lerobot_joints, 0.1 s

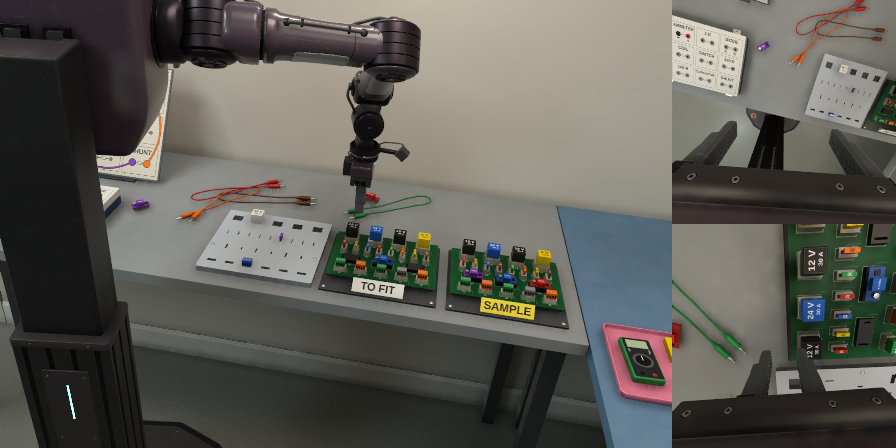R joints 59 84 -91 90 -58 -3 12, 361 -510 80, -1 0 -100, -99 13 1, 29. L joints 153 5 -112 119 -41 47 -147, 309 -52 413, -1 0 -100, 0 -100 0, 110. Torso joints 876. Base. Camera -950 -421 824, 85 -2 -52, 1 -100 6
{"right_j1.pos": 59.3, "right_j2.pos": 84.3, "right_j3.pos": -91.2, "right_j4.pos": 90.4, "right_j5.pos": -58.2, "right_j6.pos": -3.3, "right_j7.pos": 12.4, "right_grip.pos": 26, "left_j1.pos": 153.1, "left_j2.pos": 4.5, "left_j3.pos": -111.9, "left_j4.pos": 118.6, "left_j5.pos": -40.8, "left_j6.pos": 47.0, "left_j7.pos": -146.8, "left_grip.pos": 100, "t1.pos": 876.0, "forward.pos": 0.0, "left.pos": 0.0, "turn_left.pos": 0.0}

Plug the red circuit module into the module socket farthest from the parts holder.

{"right_j1.pos": 59.1, "right_j2.pos": 85.1, "right_j3.pos": -91.4, "right_j4.pos": 91.0, "right_j5.pos": -57.6, "right_j6.pos": -3.2, "right_j7.pos": 12.2, "right_grip.pos": 26, "left_j1.pos": 153.4, "left_j2.pos": 4.4, "left_j3.pos": -111.2, "left_j4.pos": 119.0, "left_j5.pos": -40.9, "left_j6.pos": 47.0, "left_j7.pos": -146.0, "left_grip.pos": 100, "t1.pos": 876.1, "forward.pos": 24.5, "left.pos": 8.3, "turn_left.pos": 0.5}
